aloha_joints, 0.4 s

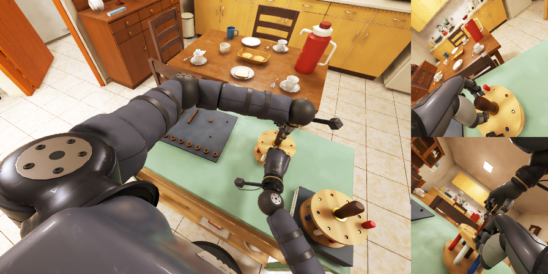R joints 18 9 -59 89 -61 -39 82, 551 82 93, 70 24 -67, 63 22 74, 0, tips 21 44 80, 17 48 125, 6 44 75, -10 40 66, -23 39 60. L joints 72 23 -86 88 37 -84 88, 619 80 158, 0 -1 -100, -94 -33 0, 37, tips 15 -21 125, 24 -72 126, 6 -72 125, -10 -40 66, -22 -39 59. Torso joints 829. Base. Head 39 52. Camera 108 47 673, 48 38 -79, 63 -78 0
[1.259, 0.395, -1.494, 1.535, 0.642, -1.462, 1.530, 0.38, 0.015, -0.021, 0.125, 0.024, -0.072, 0.126, 0.006, -0.072, 0.125, -0.010, -0.040, 0.066, -0.022, -0.039, 0.059, 0.310, 0.158, -1.025, 1.559, -1.057, -0.678, 1.425, 0.00, 0.021, 0.044, 0.080, 0.017, 0.048, 0.125, 0.006, 0.044, 0.075, -0.010, 0.040, 0.066, -0.023, 0.039, 0.060, 0.829, 0.000, 0.000, 0.000, 0.678, 0.915]

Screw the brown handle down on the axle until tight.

[1.229, 0.098, -1.373, 1.123, 0.649, -1.924, 2.104, 0.31, 0.015, -0.028, 0.125, 0.024, -0.065, 0.126, 0.006, -0.067, 0.125, -0.010, -0.040, 0.066, -0.022, -0.039, 0.059, 0.310, 0.158, -1.025, 1.557, -1.059, -0.677, 1.427, 0.00, 0.021, 0.044, 0.080, 0.017, 0.045, 0.124, 0.006, 0.043, 0.075, -0.010, 0.041, 0.067, -0.022, 0.038, 0.060, 0.829, 0.000, 0.000, 0.000, 0.677, 0.915]
